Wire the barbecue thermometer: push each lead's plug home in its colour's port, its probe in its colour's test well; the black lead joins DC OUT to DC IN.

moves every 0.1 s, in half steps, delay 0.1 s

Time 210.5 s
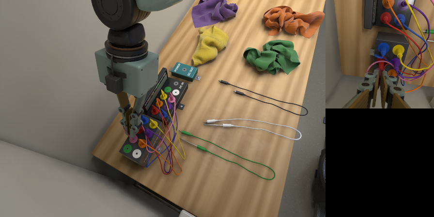C560 R460620302479591465588502453005e588510309

R502534499
hold
R502536499
hold
hold
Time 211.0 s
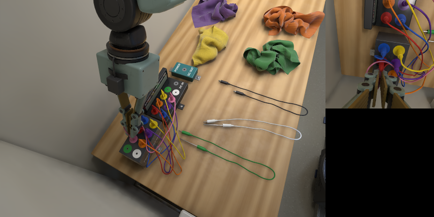C560 R460621302479591465588502453005e588511309

R502518499
R502504499503500497511
R502502499
hold
hold
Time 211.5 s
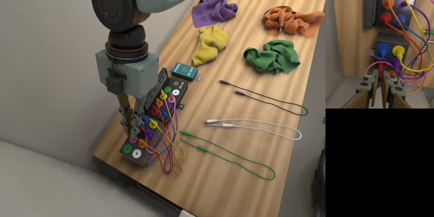C560 R460620302480592465588502453015e588510309

hold
R500498500
hold
hold
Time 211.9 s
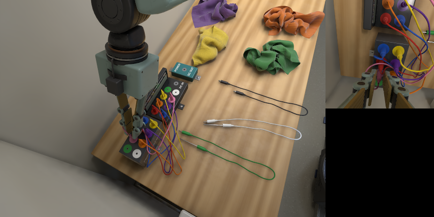C560 R460621302480592466588502453017e588510309

R501488504
R505474511502500499500
R511444522507496502500
R515424527516488503500
R515428521535474510500
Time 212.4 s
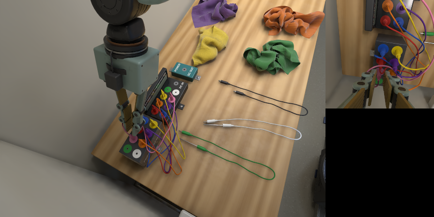C560 R461615304480592467589503454017e590505309

R515454508552462513503
R532478501557462514500
R550488505552466513500
R569490508548468512500
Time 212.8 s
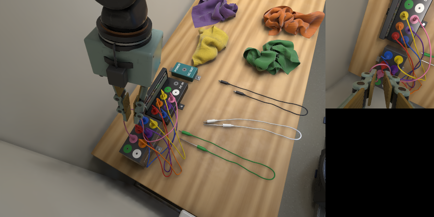C560 R465605307476596490595522479020e596485299

R578492507545470511500
R583494505542472508500
R578494507537476505500
R567498506533480504500
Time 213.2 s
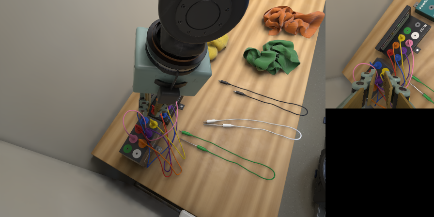C560 R481603309465593513594534509020e609461290

R556500504528484504500
R549500503523486501500
R545500503521488502500
R541500504520488502500
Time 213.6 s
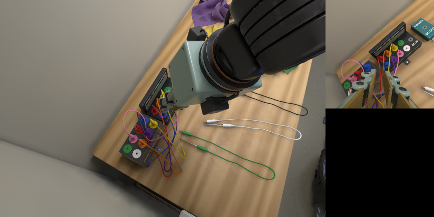C560 R493602311458587526589535528020e617450284

R539502503517490501500
R537500503517490501500
R537500503518490503500
R537500503518490503500
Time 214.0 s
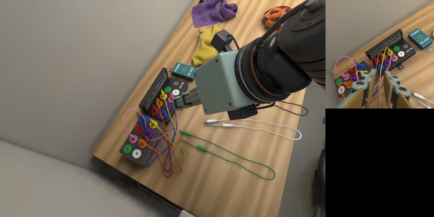C560 R502602311453582532585533540020e621446282

R537502505518488503500
R539500505518488503500
R544500505518488505500
R550504505522486504500
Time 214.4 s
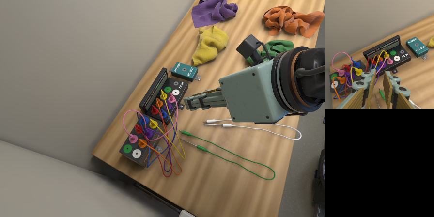C560 R510602312447576538580530552020e624442279

R554508506525484505500
R561518506530480508500
R565530507534476508500
R556546504539474511500
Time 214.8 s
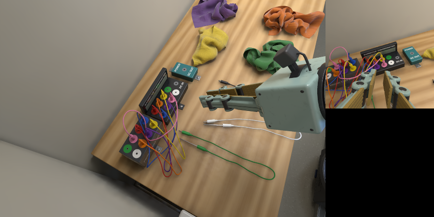C560 R521604314438566543571524566020e625442278

R544560501543472512500
R525572499539474511500
R508580500532478509500
R497588503525484507500
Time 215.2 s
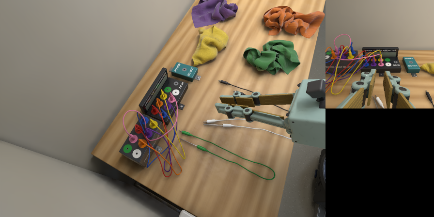C560 R531615314424548544554508584020e612457277

R490602507516492505500
R486602509
R488576508
R495540506
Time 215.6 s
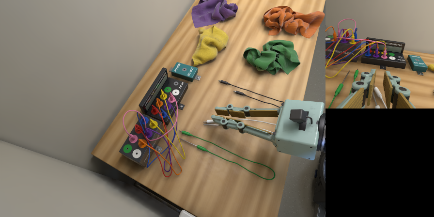C560 R529635314420541543547500588020e596482278

R499514503
hold
hold
R494508506497500499504
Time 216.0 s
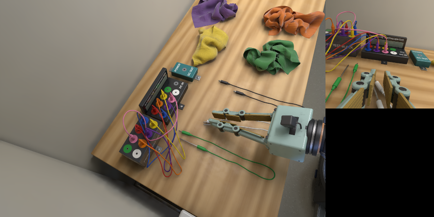C560 R528640315419540544548500588020e593488278

R484516509
R484520509
R489516505499500498500
R495508506
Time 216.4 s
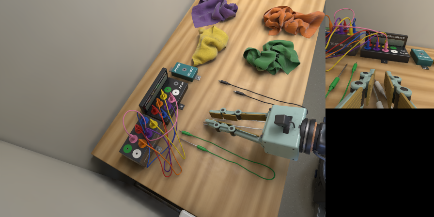C560 R526643316420541543548500588024e592490280

R500504506500500500496
R505502511
R507500515
R508500518
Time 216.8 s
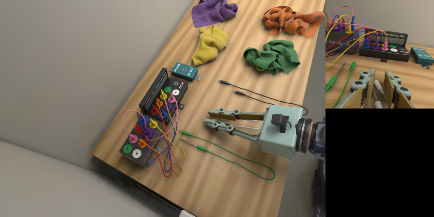C560 R526644318420541544548500588024e592491281

R507500517
R507500515
R505500511
hold
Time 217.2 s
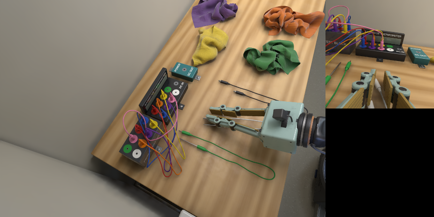C560 R527644321420541543548500588020e592491285

hold
hold
hold
hold
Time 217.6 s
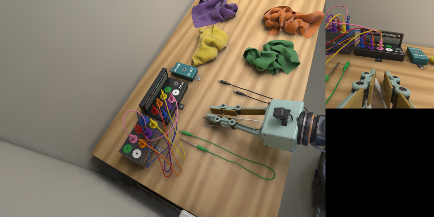C560 R528644322420541543548500588020e592491286

R501504497500494500500
R503508497500490500500
R504510499500490500500
R501510497500492500500
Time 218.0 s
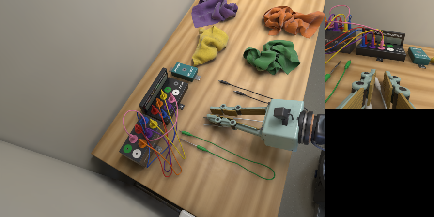C560 R528645322418541541545500589020e592492287

hold
R501504502
R500502500
hold
